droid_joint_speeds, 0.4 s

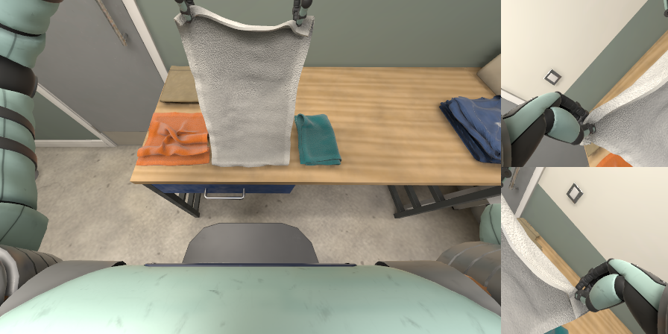R joints 107 57 -65 106 106 -108 107, 518 -97 1218, 11 0 -99, 99 0 11, 0, tips 14 38 102, 19 50 105, 4 49 104. L joints 88 49 -38 106 108 -133 110, 523 124 1224, 12 0 -99, -99 0 -12, 0, tips 15 -36 103, 19 -50 105, 6 -46 104. Torso joints 271. Base. Head 0 57. Camera 111 0 1379, 45 0 -89, 0 -100 0

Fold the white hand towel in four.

[-0.22, -0.13, 0.01, -0.21, -0.40, 0.22, -0.22, 1.00, 0.000, 0.000, 0.000, 0.000, 0.000, 0.000, 0.000, 0.000, 0.000, -0.25, -0.24, 0.15, -0.23, -0.55, 0.19, -0.41, 1.00, 0.000, 0.000, 0.000, 0.000, 0.000, 0.000, 0.000, 0.000, 0.000, 0.002, 0.000, 0.000, 0.000, 0.00, 0.00]
